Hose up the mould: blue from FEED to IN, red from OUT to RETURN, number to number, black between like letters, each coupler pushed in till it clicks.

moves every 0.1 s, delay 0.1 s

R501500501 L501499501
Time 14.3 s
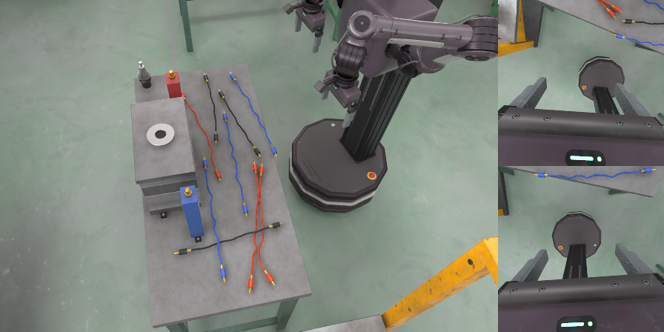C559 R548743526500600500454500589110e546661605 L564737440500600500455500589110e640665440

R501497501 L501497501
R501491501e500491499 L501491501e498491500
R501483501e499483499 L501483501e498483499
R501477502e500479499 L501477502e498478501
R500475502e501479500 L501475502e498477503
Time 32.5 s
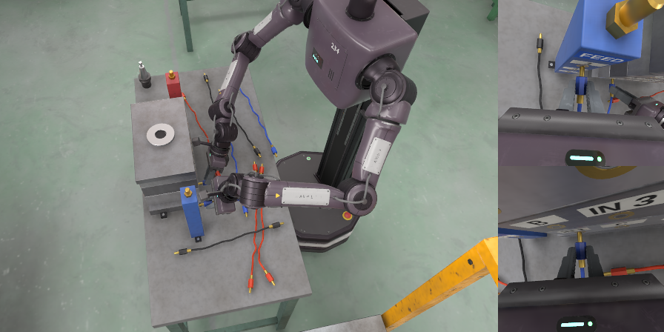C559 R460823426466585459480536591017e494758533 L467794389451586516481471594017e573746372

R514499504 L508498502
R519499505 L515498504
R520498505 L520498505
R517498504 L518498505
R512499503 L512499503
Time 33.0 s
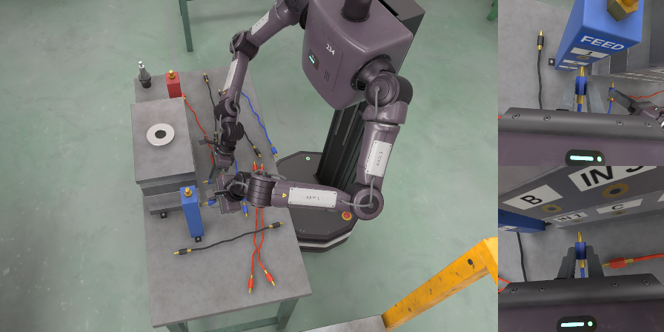C559 R466823428465585459481536591017e495759537 L471793390449584515480471594017e580747370

R505500502 L505499501
R501500501
hold
L501499502
hold
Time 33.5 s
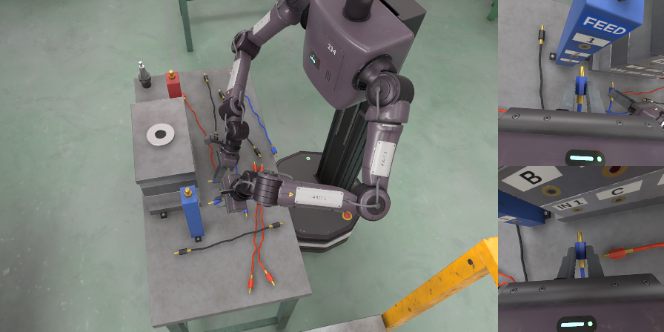C559 R469823429465585460481536591017e496759538 L475793390449585515480471594017e583747370

hold
hold
R501499501 L501499501
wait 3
R496500500 L497499500
R491500499500500499500 L492499499
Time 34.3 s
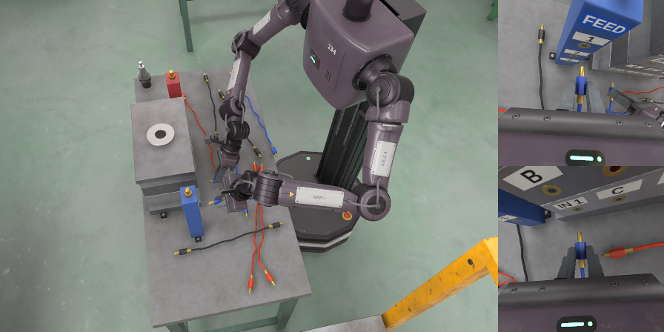C559 R470823429465585459481536591017e496759538 L475793390449584515480471594017e583747370

R488499498 L487499498
R486499498500499499500 L486499498
R487499498500499499500 L487498499
R489498498 L489498499
R490498498 L490498499
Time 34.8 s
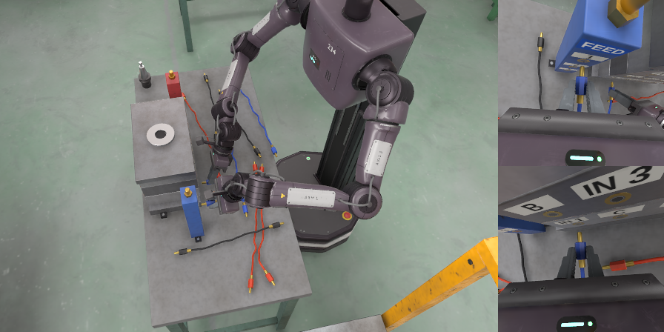C559 R463823427467585459481536591017e495759535 L468793389449585515480471594017e577747371

R490499499e494496494 L491499499
R492500499 L491501499
R492499499 L491500499
L493501499500499501500
R496499500
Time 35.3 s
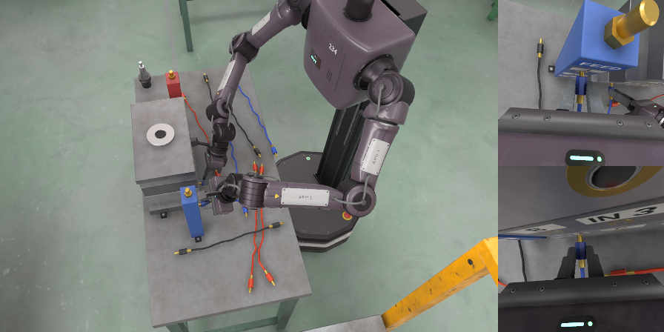C559 R459823426468586460480536591017e494758532 L464793388449585516480471594017e573746372

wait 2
R496499500500500501510
R496499500500500501507
hold
R496499500499501501500
hold
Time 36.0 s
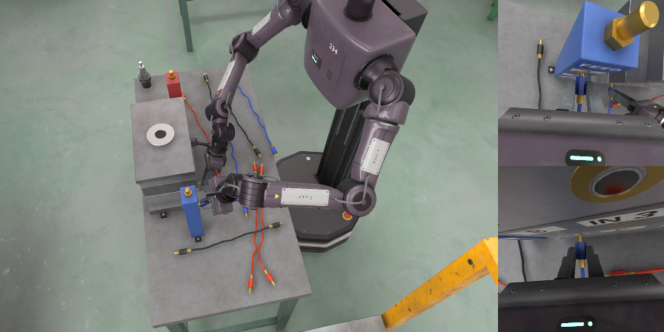C559 R459823426468586460480535591017e493758532 L464793388448584516480471594017e573746372

R500501501500500500500
R501502500500500501500
R502506499499501502500
R502506499499501502500
R502503500
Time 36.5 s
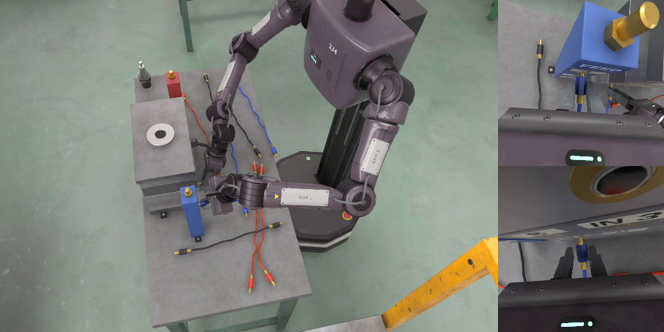C559 R458824425466585459481536591024e494758532 L464793388449584516480471594017e573746372

hold
hold
R500500501500500500476
hold
hold
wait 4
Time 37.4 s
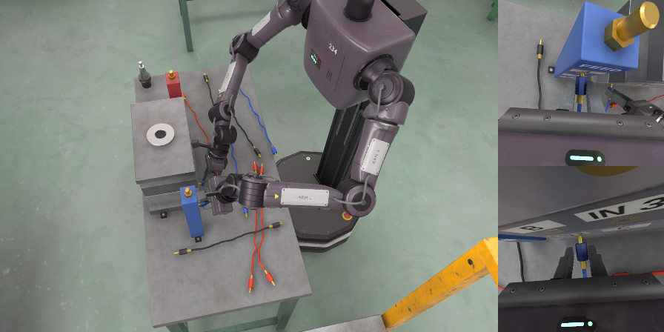C559 R459825425465584459481536591024e494758532 L464793388449584516480471594017e573746372

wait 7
R498500501
hold
hold
R493500500 L492500499
R488500499500501501500 L487500498500499501500
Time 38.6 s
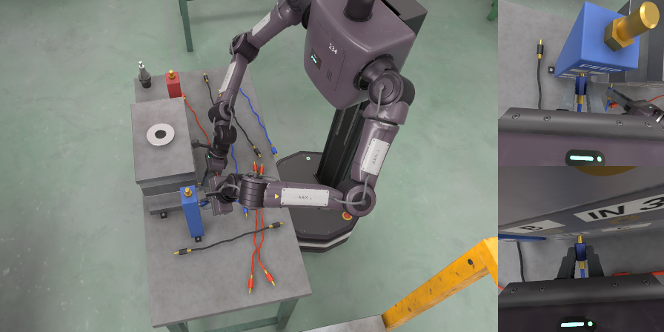C559 R459825425465584459480536591017e494758532 L464793388448584516480471594017e573746372

R481500497 L481501497499499502500
R475500496499502503500 L477501496499498503500
R470500495 L473501496500498504500
R466500494498502504500 L473501495500498504500
L474501495
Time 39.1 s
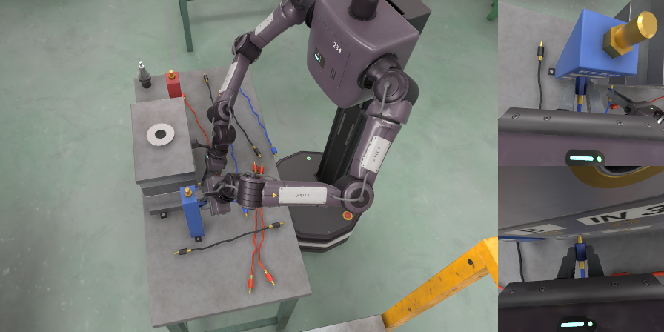C559 R458825425466585460480535591017e494758530 L463793388449585515481472594017e569745373

R468500494 L475501495
R476500495498503504500 L483501497500498503500
R483501497 L490501498500498502500
R485501497498502504500 L491501499
L490501499501499502500
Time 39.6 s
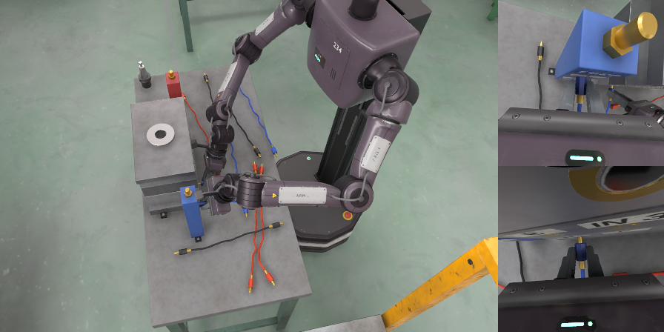C559 R458825425468586460480535591017e494758530 L463793388449585515480472594017e569746373

hold
hold
R491501499e496496503 L495501500
R498501501499502503500 L501501502500499501500
R500501501 L502501502
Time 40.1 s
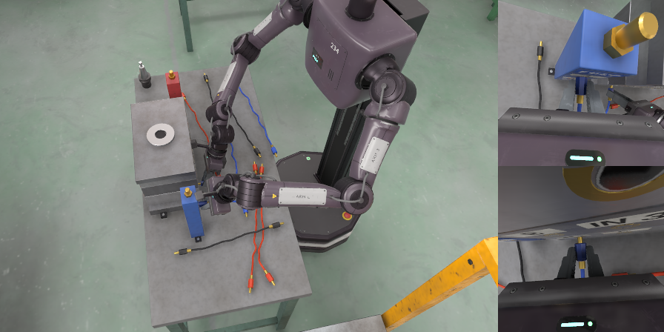C559 R458825425468585459480536591017e493758531 L463793388449585516481471594017e570746373

L502501502
hold
hold
R505501502
R512501503
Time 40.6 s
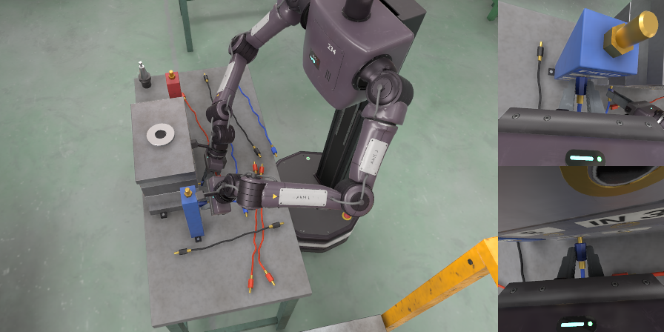C559 R458825425467585459480536591017e494758532 L463793388448584515480471594017e572746372

R520501505
R529501506
R524498506
R514499504
R507500502
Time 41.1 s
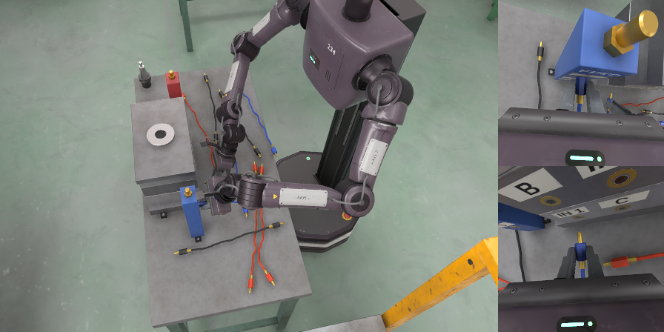C559 R467825427465584459480536591017e496760536 L463793388448584515480471594017e573746372

hold
hold
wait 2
R502499500
hold
hold
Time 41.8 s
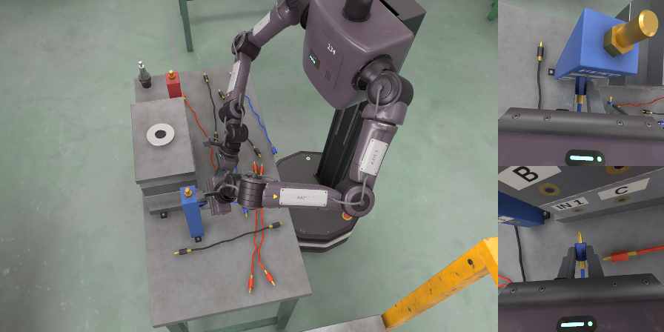C559 R469825427465584459480536591017e496760536 L463793388448584515480471594017e573746372

hold
R496499500500500498500
R492498500500499497500
R489498499501498496500
R487499499501498495500e495497487
R487498499501498495500
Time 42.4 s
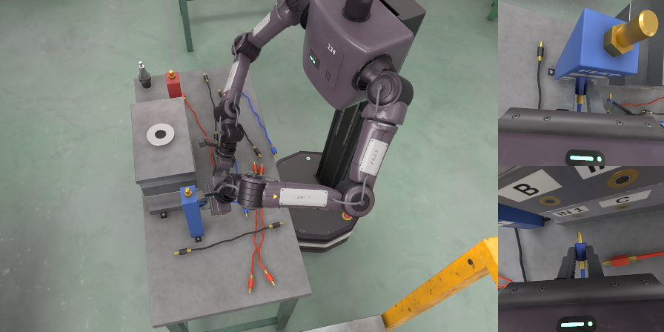C559 R465825427469586460481536591017e496760535 L463793388448584515480471594017e573746372

R488498499
R490499499500500499500
R492499499
R492499499500500500500
R493500499
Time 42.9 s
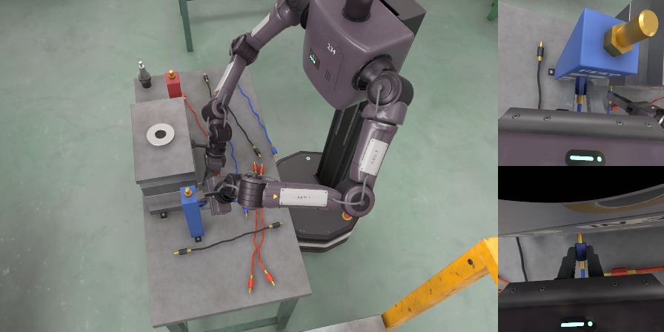C559 R459824426474588460481536591017e494759531 L463793388448584515480471594017e573746372

R495500500
hold
hold
hold
R493500499 L499501501
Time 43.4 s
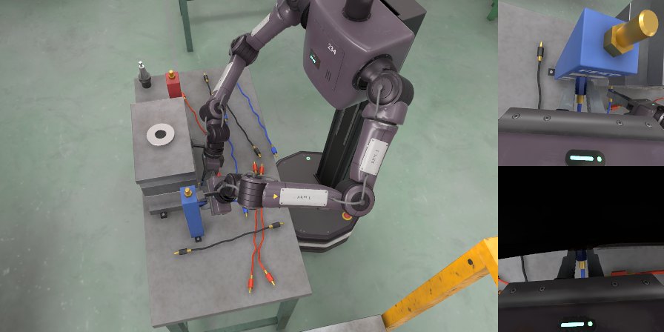C559 R458824425475588460481536591017e494758530 L463793388448584515480471594017e573746372

R488500498500501501500 L495501500500500500500
R483501497499501502500 L489501499
R478501496499501503500 L483501497500500501500
R474500495499502503500 L478502496500499502500
R473500494 L475502496
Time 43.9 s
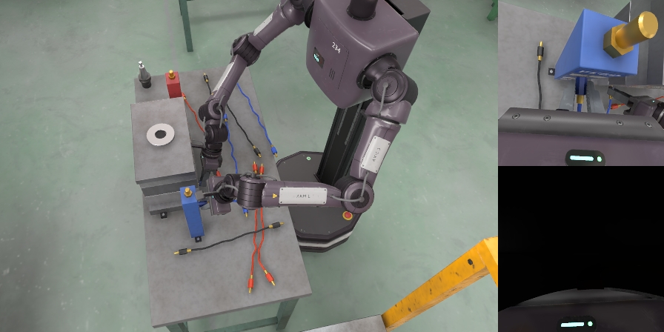C559 R456824425475588461480535591017e493758527 L463793388449585515481471594017e570746373

R475501494498502503500 L475502495
R477501495 L477502496
R484501496498502503500 L484502497500499503500
R492501498498502502500 L492502499501499502500
R493501499 L493502499
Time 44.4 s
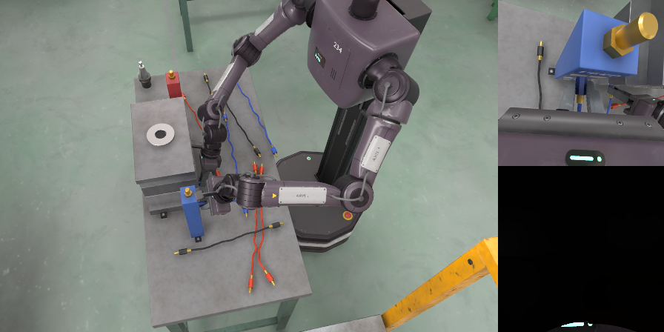C559 R456824425475589461480535592017e493757526 L463793388449585515480471594017e568746374

R492501499499501502500 L491502500500499501500
hold
L490502500
R491501499 L491502500
R496501500499501501500 L497502501
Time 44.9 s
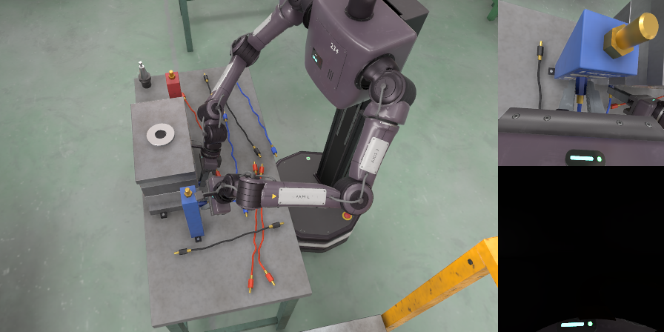C559 R456824425475588460480536591017e493758527 L463793388449585515480471594017e570746373

R501501501e498499504 L503502502
R502501501e498499503 L504502502500500500500
L504502503
hold
hold
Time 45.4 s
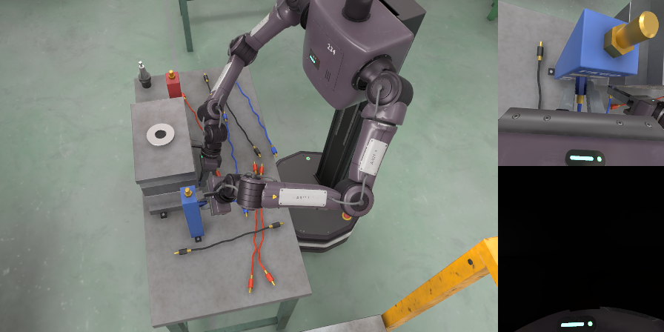C559 R456824425475588460481536591017e493758529 L463793388448584515480471594017e572746372

R500501501 L499502502500500500500
R499501501 L494502501
R497501500 L488502499500500501500
R496500500 L481502497500499502500
R495500499 L476502496
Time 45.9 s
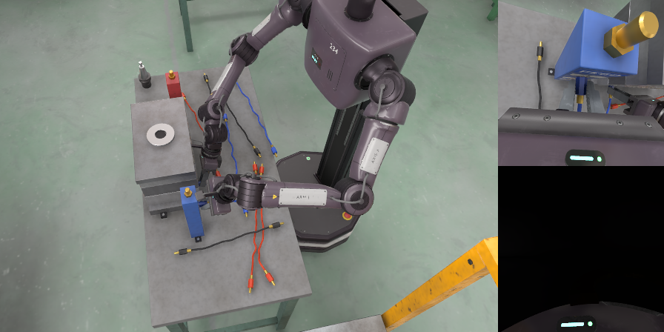C559 R456824425474588460481536591017e493758528 L463793388449584516481471594017e571746373

R495500498 L473502495499498503500
R495500498 L473502494
R495504499500500499500 L494504499500500499500 B500500500
hold
hold
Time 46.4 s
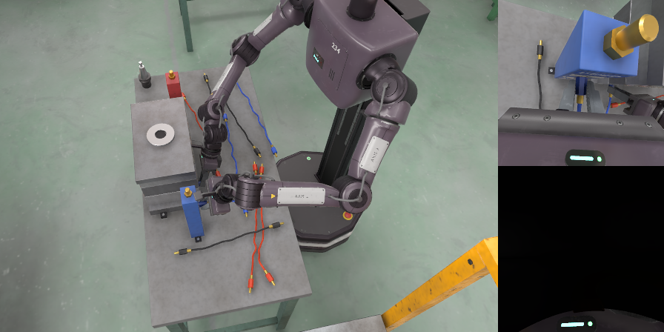C559 R456824425475588460481536591017e493758527 L463793388451585516481471594017e569746373

hold
hold
hold
R495505500 L494505500500499501500
R496505500500501501500 L495505500501498502500
hold
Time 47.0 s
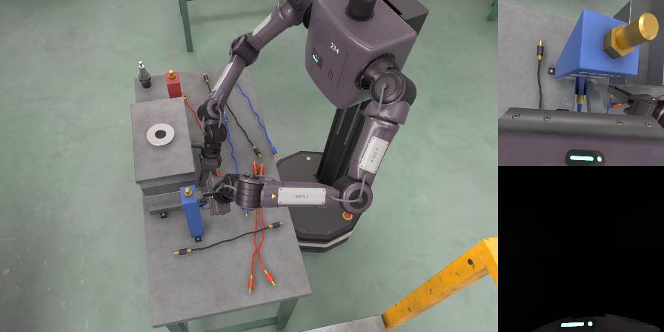C559 R456824425475588460481536591017e493758528 L463793388449585516481471594017e570746373

R497505500 L496505500
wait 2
R496505499 L491505499500499501500
R494505499 L485505498
R493505499 L478505496499498502500
R491505498 L471505495499498503500
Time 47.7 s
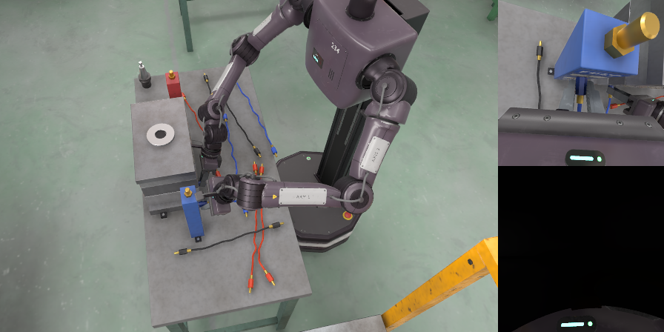C559 R456824425474588460481536591017e493758527 L463793388449584516481470594017e570746374

R490505497500500501500 L466505493499497504500
R494505499500500499500 L493505499500500499500 B500500500
L493505498
hold
hold
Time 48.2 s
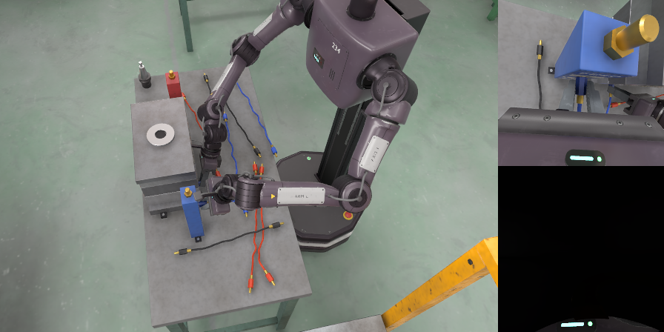C559 R456824425475588460481536591017e493758527 L463793388451585516481471594017e569746374

hold
hold
R494506499 L492506499500499501500
R495506499500501501500 L493507500500498502500
R496506499
hold
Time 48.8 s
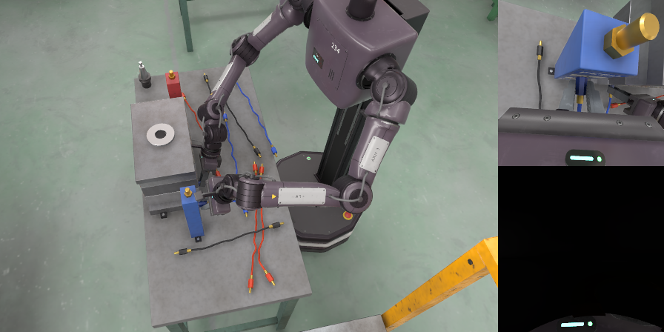C559 R456824425475588460481536591017e493758527 L463793388449585516481471594017e570746374

hold
R495506499 L489506498500499501500
R493506499 L483506497500499502500
R492506498 L476506496500498503500
R491506497 L469506494
R490506497 L464507492499497504500
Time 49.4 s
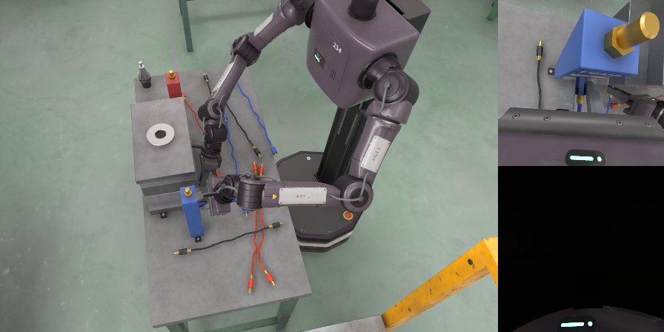C559 R456824425474588460481536591017e493758527 L463793388449585516481471594017e569746374

R494505499500500499500 L492505498500500499500 B500500500
hold
L493506499500500500500
hold
hold
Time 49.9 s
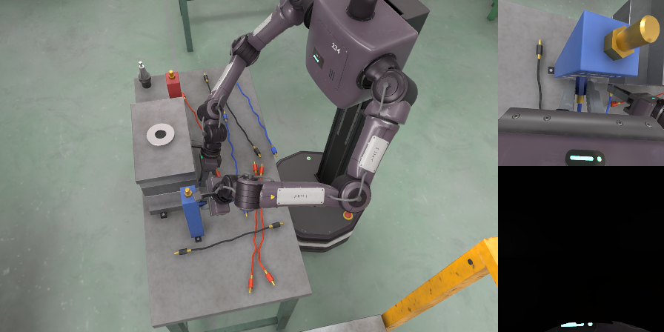C559 R456824425475588460480536591017e493758527 L463793388451585517481471594017e568746374

R494506499 L492507499500498501500
R495507499500501501500 L493507500499497503500
hold
hold
hold
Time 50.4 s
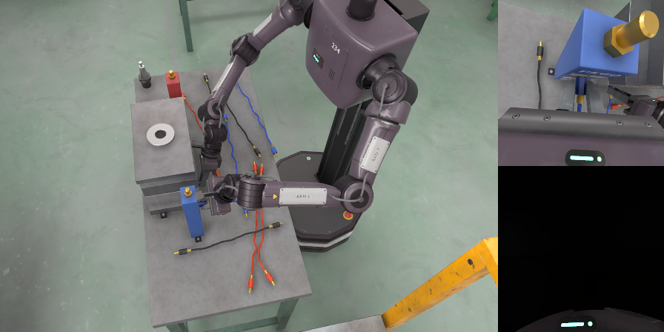C559 R456824425475588460480536591017e494758527 L463793388449584515481471594017e570747374

L493507499500499500510
L493507499500499500508
hold
L494507499
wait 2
L501501501
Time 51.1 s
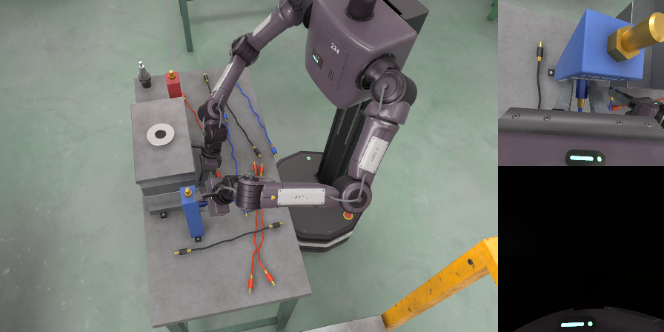C559 R456824425475588460481536591017e494758528 L461795388449585515480471594025e570747374

L506501502501500499500
L510501502501500497500
L511501502500501497500
L508501502500501498500
L504500501
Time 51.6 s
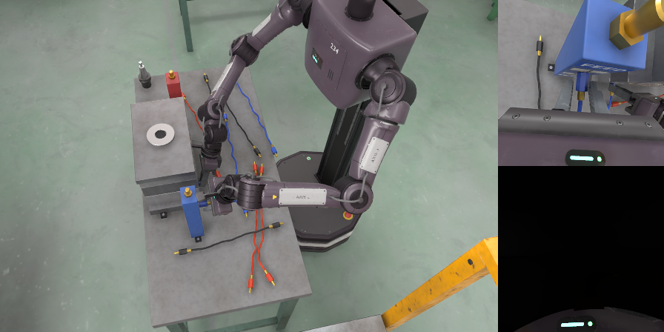C559 R456824425475588460481536591017e494758528 L464795388451586516479471593025e571747374

hold
hold
L499501500500500499476
hold
hold
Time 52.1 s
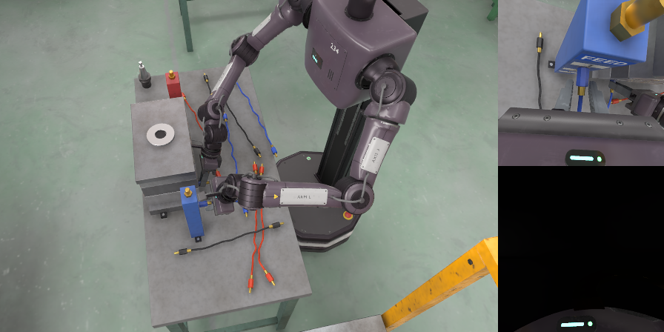C559 R456824425475588460481536591017e494758528 L466795389452586516479471593025e572747374

hold
hold
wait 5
L499502498
hold
hold
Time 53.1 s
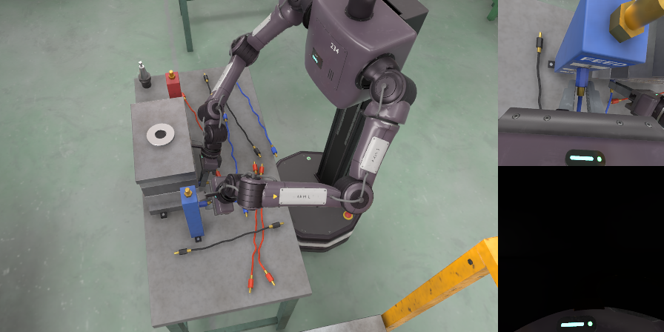C559 R456824425475588460480536591017e494758528 L466795389453587516479471593017e571747374

R495507499 L495502497500500501500
R493507498 L490502497
R492507498 L484502495500499502500
R490507497 L477502494499498503500
R489507497500501501500 L473502492
